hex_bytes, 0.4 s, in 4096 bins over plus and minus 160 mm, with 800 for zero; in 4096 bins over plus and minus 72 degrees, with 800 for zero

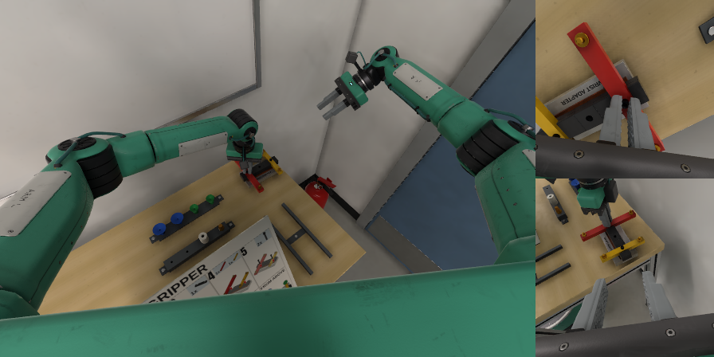R 180 512 620, -75 64 -19, -25 -1 97, 40. L -72 681 511, 0 100 0, -99 0 11, 8. Base. Camera 741, 0 82 57, 100 0 0

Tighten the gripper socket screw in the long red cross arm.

800800800800800800A367FD8018017FE7FD838FFF800800800
